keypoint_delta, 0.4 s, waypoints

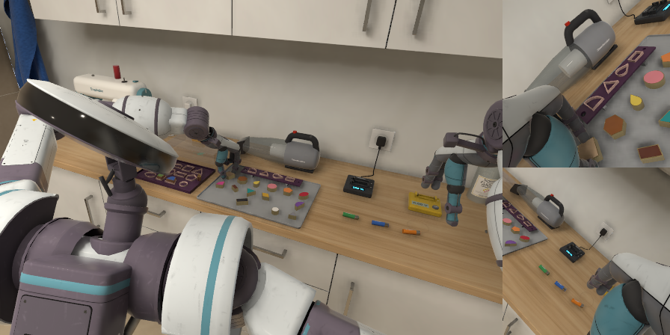R 437 389 596, 0 100 0, 16 0 99, 119, tips 21 -14 152, 30 130 154, 6 130 155. L -68 594 1052, 1 100 0, -70 1 -72, 12, tips 21 -37 153, 23 -83 155, 9 -54 89. Base. Camera 623, 1 48 88, 100 -3 0

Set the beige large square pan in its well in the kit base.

R500500500 L475468508509499509491499493t502484495i502517495m500500495 B500500500
